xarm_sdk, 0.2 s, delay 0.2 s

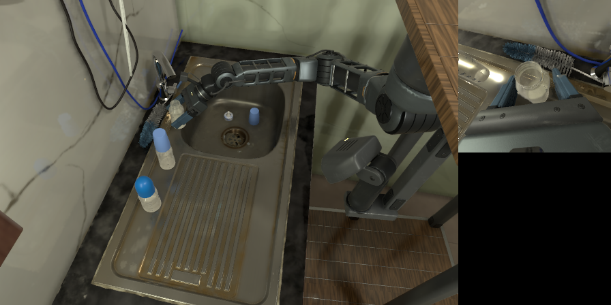R 926 -180 47, 74 33 -58, 41 -91 1, 70. Camera 653 549 868, 7 -59 -81, -99 -11 0
arm.set_servo_cartesian([926.0, -180.4, 46.7, 179.3, -54.3, 25.0])
arm.set_gripper_position(637)

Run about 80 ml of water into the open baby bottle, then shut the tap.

arm.set_servo_cartesian([918.6, -183.8, 52.0, 179.2, -54.4, 25.1])
